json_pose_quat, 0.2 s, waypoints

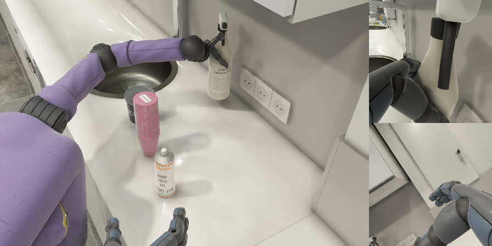R 479 -62 378, -10 99 -12, 96 13 26, 83, tips 17 -11 104, 26 92 107, 7 92 107. L 447 743 189, 58 41 -70, 57 -82 0, 73, tips 16 1 107, 26 -87 107, 7 -87 107. Camera 609 -344 819, -19 74 -64, 97 25 0
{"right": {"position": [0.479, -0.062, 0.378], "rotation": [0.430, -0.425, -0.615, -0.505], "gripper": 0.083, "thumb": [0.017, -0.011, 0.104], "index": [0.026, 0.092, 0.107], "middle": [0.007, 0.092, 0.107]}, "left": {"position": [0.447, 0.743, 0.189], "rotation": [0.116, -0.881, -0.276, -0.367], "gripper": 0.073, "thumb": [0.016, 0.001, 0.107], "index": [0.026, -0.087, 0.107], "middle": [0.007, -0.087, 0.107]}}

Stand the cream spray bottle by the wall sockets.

{"right": {"position": [0.478, -0.062, 0.378], "rotation": [0.430, -0.424, -0.615, -0.506]}, "left": {"position": [0.476, 0.717, 0.191], "rotation": [0.088, -0.897, -0.210, -0.378], "gripper": 0.058, "thumb": [0.018, -0.028, 0.107], "index": [0.026, -0.063, 0.106], "middle": [0.007, -0.074, 0.108]}}
